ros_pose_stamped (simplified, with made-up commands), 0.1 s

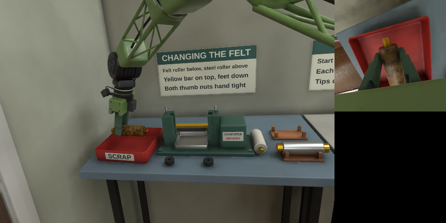R 1075 360 66, 13 18 -98, 81 -59 0, 38. Base. Camera 246 452 411, 90 -30 -33, -34 -93 -9
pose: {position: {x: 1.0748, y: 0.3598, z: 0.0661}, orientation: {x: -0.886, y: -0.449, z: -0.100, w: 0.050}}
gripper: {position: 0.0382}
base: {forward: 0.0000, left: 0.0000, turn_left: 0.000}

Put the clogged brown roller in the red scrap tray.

pose: {position: {x: 1.0748, y: 0.3598, z: 0.0641}, orientation: {x: -0.886, y: -0.449, z: -0.100, w: 0.049}}
gripper: {position: 0.0277}
